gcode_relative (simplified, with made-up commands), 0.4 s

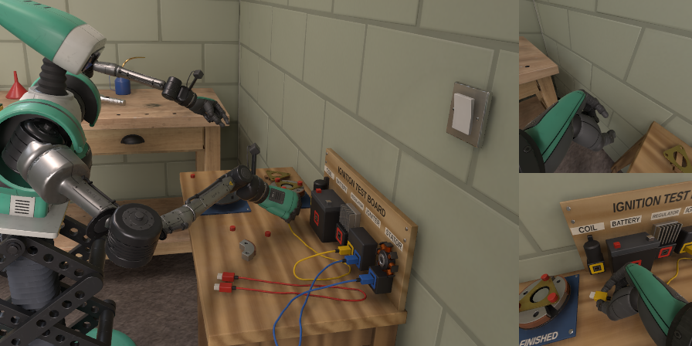R 662 -100 31, 33 60 -73, 88 -47 1, 4, tips 16 33 124, 16 60 125, 7 43 67, -10 40 60, -21 39 54. L 560 409 142, 61 -36 -71, -50 -86 1, 15, tips 14 -26 124, 15 -68 125, 7 -43 74, -10 -41 66, -22 -39 60. Base. Camera 311 -1246 598, 21 91 -36, 98 -21 3

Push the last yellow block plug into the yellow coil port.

T1 G91 G1 X4.3 Y2.3 Z12.6 A-0.6 B-0.9 C-23.0 S0.0
T1 M100 (thumb) 0.8 7.6 -3.5
T1 M100 (index) 1.0 -8.3 -4.8
T1 M100 (middle) 0.1 0.6 -2.2
T1 M100 (ring) -0.4 1.2 -2.9
T1 M100 (little) -0.3 1.1 -1.3
T2 G91 G1 X0.0 Y0.0 Z0.0 A0.0 B0.0 C0.0 S15.2
